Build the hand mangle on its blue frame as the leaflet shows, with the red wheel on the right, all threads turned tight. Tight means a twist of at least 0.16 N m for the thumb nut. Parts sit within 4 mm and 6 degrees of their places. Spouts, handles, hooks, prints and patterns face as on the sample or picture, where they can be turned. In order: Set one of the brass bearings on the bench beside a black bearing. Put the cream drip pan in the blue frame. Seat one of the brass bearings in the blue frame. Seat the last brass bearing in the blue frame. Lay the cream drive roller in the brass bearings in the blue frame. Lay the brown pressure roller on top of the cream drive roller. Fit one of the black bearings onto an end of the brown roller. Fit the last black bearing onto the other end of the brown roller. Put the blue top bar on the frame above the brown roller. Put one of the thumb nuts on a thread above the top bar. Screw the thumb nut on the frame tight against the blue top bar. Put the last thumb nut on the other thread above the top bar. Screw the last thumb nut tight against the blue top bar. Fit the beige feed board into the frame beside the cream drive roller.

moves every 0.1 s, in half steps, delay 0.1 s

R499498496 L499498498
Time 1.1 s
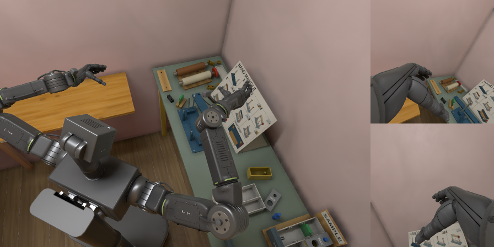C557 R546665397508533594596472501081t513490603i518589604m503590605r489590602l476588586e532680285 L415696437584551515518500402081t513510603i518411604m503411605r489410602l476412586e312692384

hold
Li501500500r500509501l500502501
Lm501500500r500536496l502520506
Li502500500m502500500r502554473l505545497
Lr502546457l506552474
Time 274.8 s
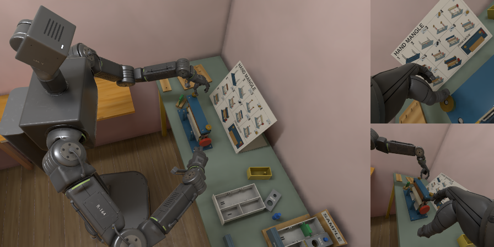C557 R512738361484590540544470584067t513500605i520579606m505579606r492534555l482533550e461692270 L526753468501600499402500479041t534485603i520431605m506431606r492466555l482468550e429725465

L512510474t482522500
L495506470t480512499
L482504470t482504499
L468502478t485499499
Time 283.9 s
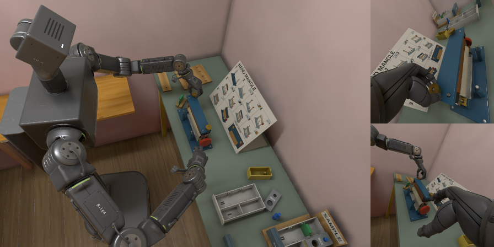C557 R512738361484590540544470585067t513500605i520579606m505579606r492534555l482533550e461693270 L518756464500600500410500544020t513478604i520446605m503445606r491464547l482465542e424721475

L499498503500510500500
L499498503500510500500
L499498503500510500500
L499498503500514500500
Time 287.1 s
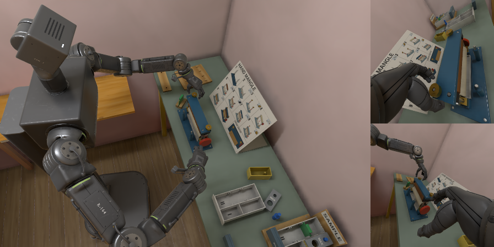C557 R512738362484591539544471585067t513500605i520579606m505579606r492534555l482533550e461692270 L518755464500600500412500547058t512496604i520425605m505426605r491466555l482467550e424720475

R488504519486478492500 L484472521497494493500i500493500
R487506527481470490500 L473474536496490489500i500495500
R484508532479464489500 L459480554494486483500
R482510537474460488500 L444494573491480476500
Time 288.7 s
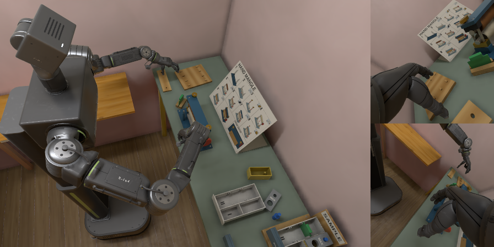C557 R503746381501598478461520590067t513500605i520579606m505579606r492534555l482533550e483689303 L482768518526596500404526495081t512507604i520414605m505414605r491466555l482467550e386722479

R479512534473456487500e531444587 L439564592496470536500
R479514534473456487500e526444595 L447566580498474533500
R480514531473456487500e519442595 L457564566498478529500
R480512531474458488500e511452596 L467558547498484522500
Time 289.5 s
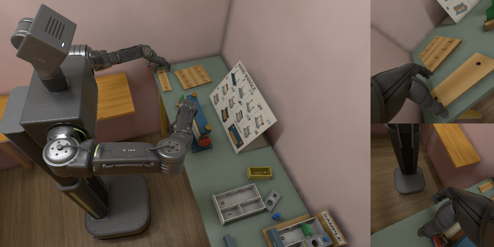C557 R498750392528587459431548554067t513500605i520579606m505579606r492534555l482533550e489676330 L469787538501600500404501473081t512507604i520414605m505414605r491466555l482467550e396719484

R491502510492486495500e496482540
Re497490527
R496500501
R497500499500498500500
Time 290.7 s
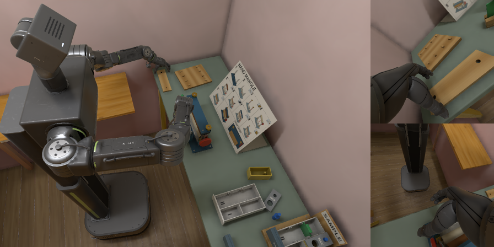C557 R497751394534584457428552546067t513500605i520579606m505579606r492534555l482533550e489673337 L469788538500600501404500473081t512507604i520414605m505414605r491466555l482467550e397719483

hold
hold
L499510496t500495500i500504500m500504500
L498524494498500501500t500494500i500505500m500505500
L500536494
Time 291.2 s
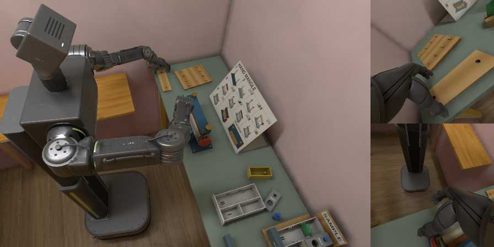C557 R497751393534584457428552546067t513500605i520579606m505579606r492534555l482533550e489672337 L469789538500600501404500473076t513505605i520417606m505416605r491466555l482467550e398719483

L500538494t500495500i500504500m500505500
L500528496t500495500i500505500m500505500
Lt500494500i500505500m500505500
Lt500494500i500504500m500505500
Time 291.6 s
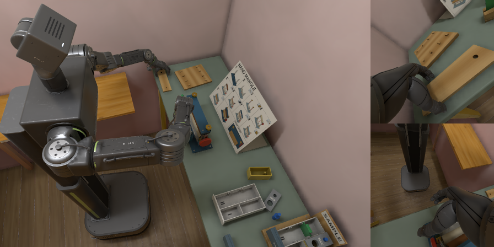C557 R497751393534584457428552546067t513500605i520579606m505579606r492534555l482533550e489672337 L469795538500600500404500473064t513498604i520422605m505422605r491466555l482467550e402720482

Lt500495500i500505500m500505500
Lt500495500i500505500m500505500
Lt500495500i500505500m500505500
Lt500499500i499500500m501500500
Lt501488499i500505500m500505499
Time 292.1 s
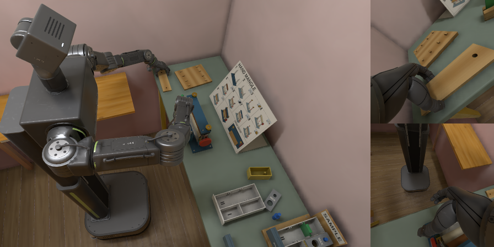C557 R497751393534584457428552546067t513500605i520579606m505579606r492534555l482533550e489672337 L469795538500600500404500473054t513494604i520428605m505428605r491466555l482467550e403720482

Lt501476497i499511499m500510498r500500498l500500498
Lt502468494i499516499m500515497
Lt502470494r500500498
Lt502469493i499517498m500517497r500500498l501500498
Lr500500498
Lr500500498l501500498
hold
Lr500500498l500500498
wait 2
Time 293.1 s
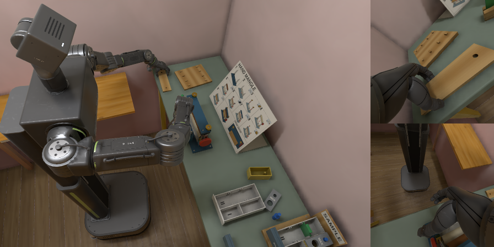C557 R497751393534584457428552546067t513500605i520579606m505579606r492534555l482533550e489672337 L469795538500600500404500473050t512491605i520429605m506429605r492466551l483467545e403720482

R496500500501498497500t500504500i500496500m500495500 L499492496t503468492r500499498l500499499
R494502502500494496500t500509500i500490500m500489500 L499484496
R490504508503488490500t500510500i500490500m500488500 L500468494501500497500
R486506514503482486500t499509500i500490500m500488500 L500454489502500493500
R482508520505474479500t499509500i500490500m500494500 L500438477504500488500r500499499l500499499
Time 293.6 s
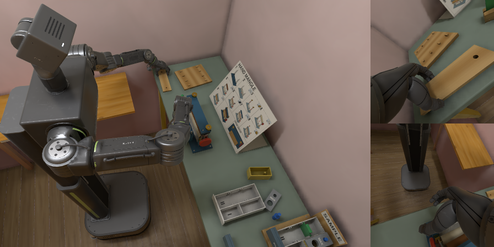C557 R497751394536583458428553545055t513505605i520573606m505572606r492534555l482533550e489672338 L469794538500600500404500473050t512491605i520429605m506428605r492465549l482466544e401720482

R479510523505468474500t500509500i500495500m500494500 L501424463506500481500
R478512526506462472500t500502500i500495500 L503410447507500474500
R476514526508460469500t500503500 L507404433508500465500
R475516529508458469500t500503499i500496499m500497499e494518517 L511400421510500460500
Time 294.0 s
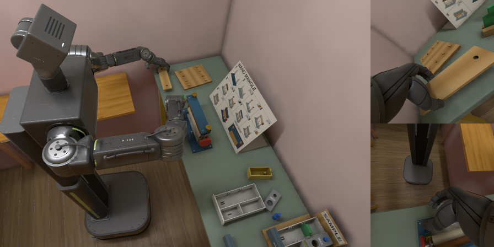C557 R495753398553578467429562534034t513516605i520563606m505562606r492534555l482533550e488671341 L470783533509600503404509473050t512491605i520429605m506428605r492464548l482465543e389720481

R475516529508458469500t500503500i500499500m500499500e493540509 L511400412511500457500
R475516529508458469500e492558501 L515408404510500460500
R477516528509460469500i500501500m500501500e490562497 L518420397510500464500
R477516530509460469500e488558502 L521438387507500474500
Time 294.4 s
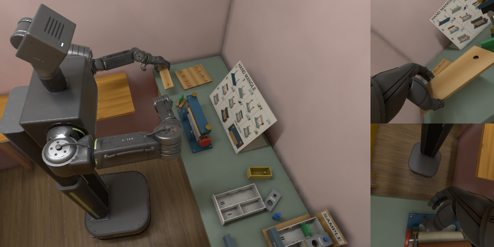C557 R492756404571569484434573520030t513518605i520560606m505560605r492534555l482533550e487675343 L473768521529595509409531474050t512491605i520429605m506428605r492464548l482465543e376723473

R477516530509458467500e487554505 L525456379504500481500t504469492m499516496r500499499
R477516530509458467500t500500499e484556504 L528476372502498493500
R477518530507458467500e483558500 L531490368498498501500
R477518530508458469500e482556498 L533500368496500512500
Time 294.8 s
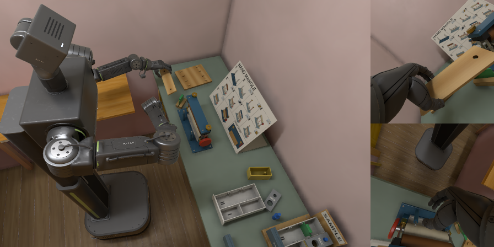C557 R489758409583555505445583510030t513518605i520561605m505561605r492534555l482533550e485685343 L477760503540591512413542475050t513491604i520429605m505429605r492464547l482465543e373731459

R478518528508458469500e480556497 L534504369493500520500e539534429
R478518528509458469500e481552496 L535506373489500528500e543522460
R479518529509458467500e478552493 L533506378488500535500e549516481
R479518529509458467500e478548493 L531508385486500537500e557514493
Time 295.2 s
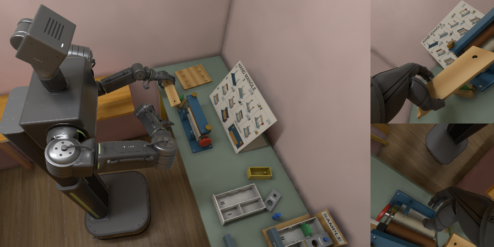C557 R486760414588542524456590503030t513518604i520561605m505561605r492534555l482533550e482693343 L481761484533594510410535474050t514492604i520429605m505429605r492463547l482465543e378737446

R479516529507460467500e477550490 L530506392489500538500e562512506
R481516529507460467500e480540493 L526504405489500534500t501468493m499515497e563510508
R483518528508458469500e481538490 L521502419492500531500e557506515
R483518528508458469500e481538488 L515502439491500523500e547502516
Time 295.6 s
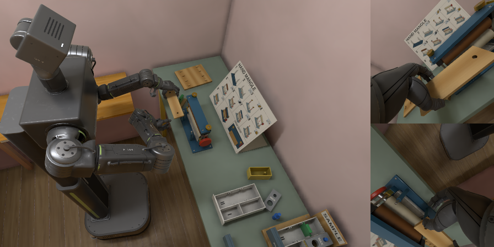C557 R483763420586525545473596498030t513518604i520561605m505561605r492534555l482533550e479701342 L486763466514599504405514472050t514492604i520429605m505429605r492463547l482465543e387739445

R482516526508460469500e479540484 L509502456496500517500e534498517
R483514523506466472500e478540481 L505500474
R486512518506470476500e478538481
R490508512504478483500e482532481 L500498494498500501500
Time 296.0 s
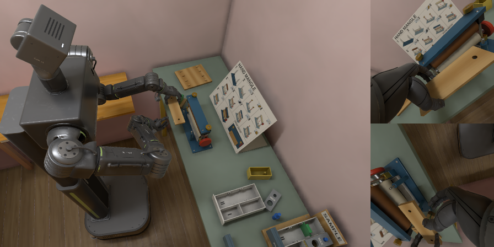C557 R481765426575507566492600498030t513518604i520561605m505561605r492534555l482533550e476707340 L488764456500600500404500471050t513492604i520429605m504429605r492463547l482465543e393739447

R493506509504484488500e485524484
Re491514488
hold
hold
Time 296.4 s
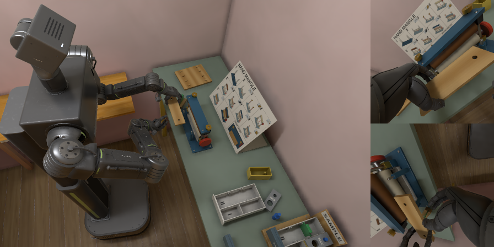C557 R479767429568500573500600500030t513518604i520561605m505561605r492534555l482533550e473712338 L488764456500600500404500471050t513492604i520429605m504429605r492463547l482465543e394739447

hold
Lt501468493m500515497
hold
hold
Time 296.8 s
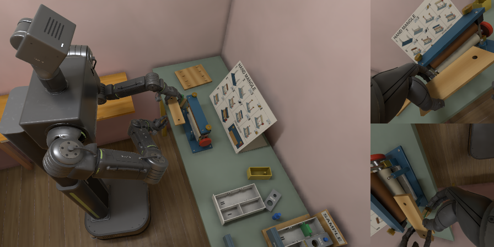C557 R479767429568500573501600500030t513518604i520561605m505561605r492534555l482533550e473712337 L488764456500600500404500471050t513492604i520429605m504429605r492463547l482465543e394739447

R503500501
R509500507
R518502514
R528502522502502499500
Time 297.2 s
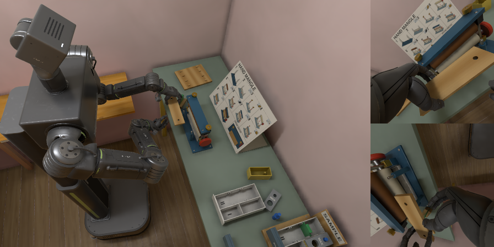C557 R480767430568500573500600500030t513518604i520561605m505561605r492534555l482533550e473712338 L488764456500600500404500471050t512492604i520429605m504429605r492463547l482465543e394739447

R534502528
R536500533e493502520
R534500534e487510516
R531498531e483518511
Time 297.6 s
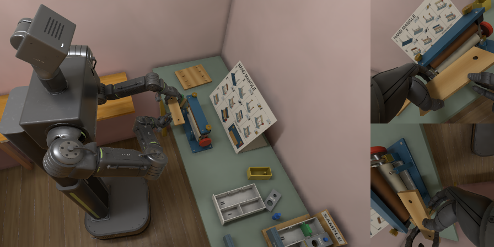C557 R486767435569499573501600501030t513518604i520561605m505561605r492534555l482533550e472712341 L488764456500600500404500471050t512492604i520429605m504429605r492463547l482465543e394739447

R524498525e483518506
R517498517e485516506
Re490510502
hold
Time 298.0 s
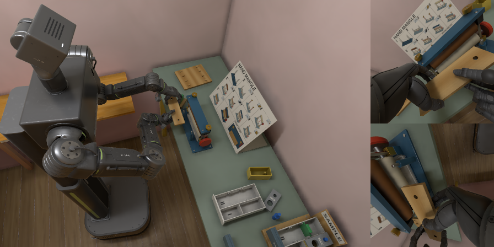C557 R490767439569499573501600501030t513518604i520561605m505561605r492534555l482533550e470714342 L488764456500600500404500471050t512492604i520429605m504429605r492463547l482465543e394739447

hold
R499498498
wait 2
Rt500504500i500495500m500495500
hold
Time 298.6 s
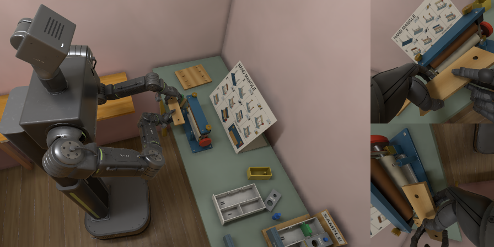C557 R490767439569499573501600501030t513518604i520561605m505561605r492534555l482533550e469715342 L488764456500600499404500471050t512492604i520429605m504429605r492463547l482465543e394739447

Ri500495500m500495500
Rt500503500i500495500m500495500
Rt500503500i500495500m500495500
Rt500503500i500495500m500495500
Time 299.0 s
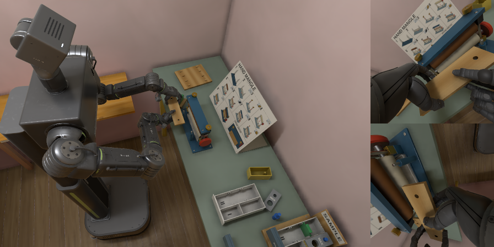C557 R490767439569499573501600501019t513522604i520554605m505554605r492534555l482533550e469715342 L488764456500600500404500471050t512492604i520429605m504429605r492463547l482465543e394739447

Rt500503500i500495500m500495500
Rt500503500i500495500m500495500
Rt500503500i500495500m500495500
Rt500504500i500494500m500495500
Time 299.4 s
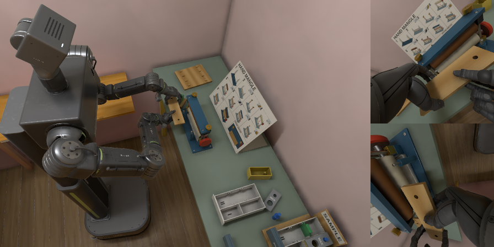C557 R490767439569499573501600501010t513526604i520548606m505548605r492534555l482533550e469715342 L488764456500600499404500471050t512492604i520429605m504429605r492463547l482465543e394739447

Rt500504500i500494500m500495500
Rt500504499i499497499m500498499
Rt501512496i498495497m499495497r500500498l500500499
Rt502520492i497491495m499492495l501500498
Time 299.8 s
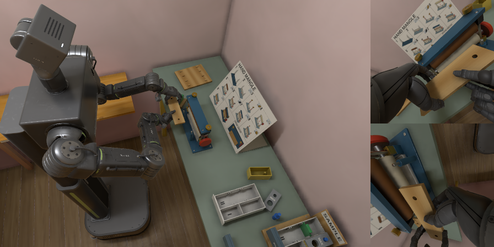C557 R490767439569499573501600501007t513526605i520545606m506546606r492534555l482533550e469715342 L488764456500600499404500471050t512492604i520429605m504429605r492463547l482465543e394739447

Rt502521492i498491495m499492495r500500497
Rt502521492i498488495m499490495l501500498
Rr500500498l500500498
Rr500500498
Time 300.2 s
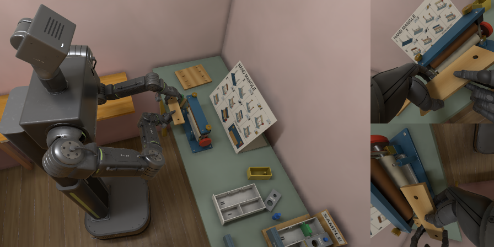C557 R490767439569499573501600501005t513528604i520546606m504545605r492534552l483533547e469715342 L488764456500600499404500471050t512492604i520429605m505429605r492463547l482465543e393739447

Rr500500498l500500498
hold
Rr500500498l500501498
Lt501483498i500508500m500508499
Lt499500500i500501500m500501500
Rr499501498l500501498 Lt500501500i500499500m500499500
Lt500501500i500498500m500498500
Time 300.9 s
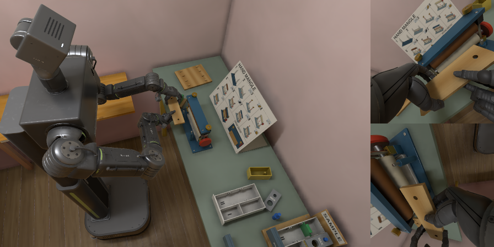C557 R490767439569499573501600501005t513528604i521545606m503545605r492534549l482534544e469715342 L488764456500600499404500471052t512493604i520428605m505428605r492463547l482465543e394739447

Lt500501500i500498500m500498500
Lt500502500i500497500m500497500
Rr500501499 Lt500509500i500492500m500492500r500502502l500501503
Lt501511500i500489500m500489500r500501502
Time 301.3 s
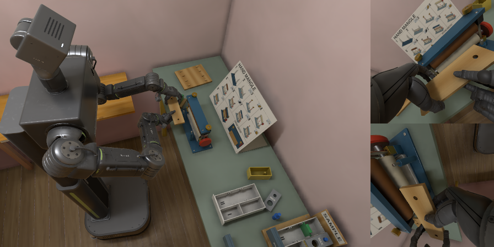C557 R490767439569499573501600501005t513528604i521545606m503545605r491535547l482535543e469715342 L488764456500600499404500471057t512495604i520426605m505426605r492463547l482465543e394739447

Lt501508500i500492500m500492500r500502506l501502505
Li500498500m501498500r500501504l500500503
hold
Lt500499500r500500502l500500501
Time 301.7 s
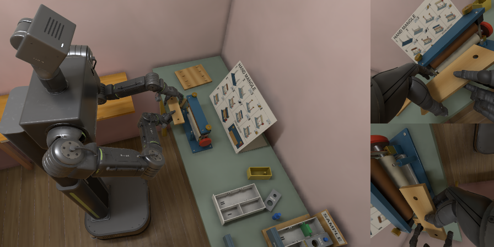C557 R490767439569499573501600501005t513528604i521545606m503545605r491535547l482535543e469715342 L488764456500600499404500471076t513505604i520416605m505416605r492466552l482467547e394739447

Ll500500501
Ri496488495m501490495r500501500 Lr500500502
Ll500500501
Lr500500502l501501502
hold
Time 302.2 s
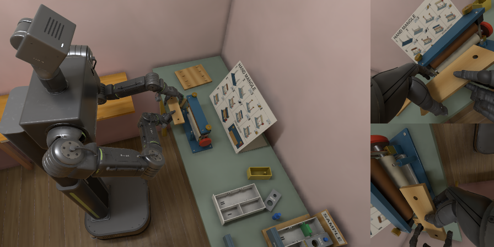C557 R490767439569499573501600501005t512528604i519545606m505545605r492536547l482535543e469715342 L488764456500600499404500471074t513504604i520417606m506418605r492466554l482466549e394739447

R500498496 L497496499l500501501
R501498491 L496494506
R504498481 L493490515
R506500472 L490484530499500498500
R512500463 L489480545497500493500
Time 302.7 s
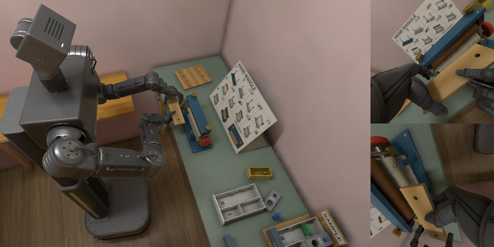C557 R491767439569499573501600501005t512528604i518545606m505545605r492536547l482535543e469715342 L488763456500600499404500471074t513504604i520417606m506418605r492466556l482467550e393739448

R521504454 L489478562496500484500
R531506452500498500500 L491480576493500475500
R542510452498498501500 L491482589491500465500
R549512460498496501500 L494484592489500461500
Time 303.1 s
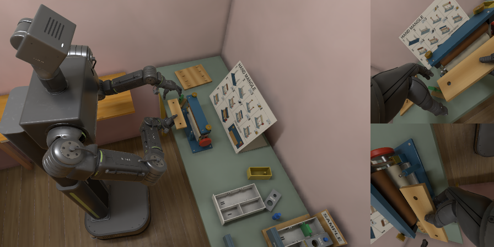C557 R493768433569499573501600501005t512528604i518545606m505545605r492536547l482535543e471714336 L487761464505600498404504471074t513504604i520417606m506418605r492466556l482467550e390737453

R551512470 L495486588489500459500
R549510481 L496490574491498465500
R543506490 L498492556494498472500
R533502496 L499494537495498481500
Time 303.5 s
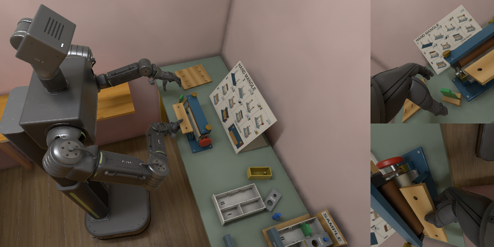C557 R502770427567500574500600500005t512528604i518545606m505545605r492536547l482535543e473712331 L487758479527596490407523471074t513504604i520417606m506418605r492466556l482467550e383734458

R523500498
R513500499
hold
hold
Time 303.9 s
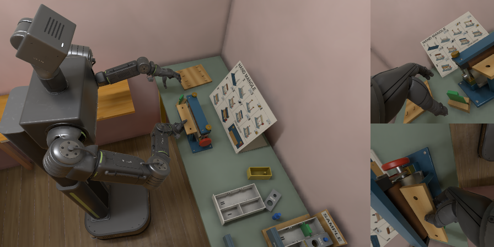C557 R506771427567500574500600500005t512528604i518545606m505545605r492536547l482535543e474711332 L488758484535593488410530469074t513504604i520417606m506418605r492466556l482467550e381733460

hold
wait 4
R499498498
R499502498t501521492i499488495m499491495
R502506499497500499500
